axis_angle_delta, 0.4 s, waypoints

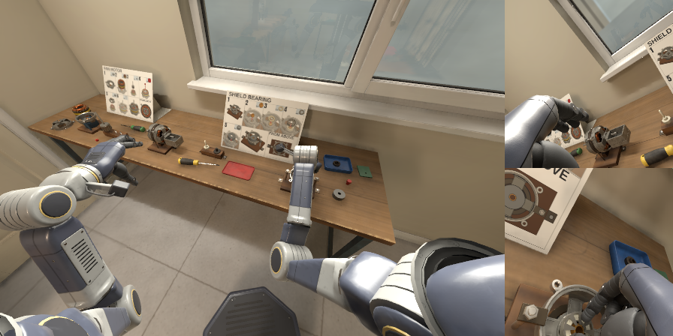R 547 -290 75, 0 1 -100, 71 -71 -1, 6, tips 15 31 124, 16 60 125, 7 44 74, -10 40 66, -21 39 60. L 496 283 285, 54 -5 -84, -83 8 -55, 96, tips 15 12 123, 21 -106 124, 4 -106 125, -13 -107 122, -28 -104 102. Base. Camera 108 -9 641, 67 -9 -74, -14 -99 0

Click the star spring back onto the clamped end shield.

right position: -0.6 -1.0 2.3; rotation: 0.72 0.05 -0.69 2.3; gripper: 4.8; thumb: 0.1 -2.6 -0.1; index: -0.1 3.4 -0.1; middle: 0.0 0.0 0.0; ring: 0.0 0.0 0.0; little: 0.1 0.0 0.0
left position: 0.2 -0.1 0.0; rotation: 0.20 0.97 0.09 0.1
base: 0.0 0.0 0.0
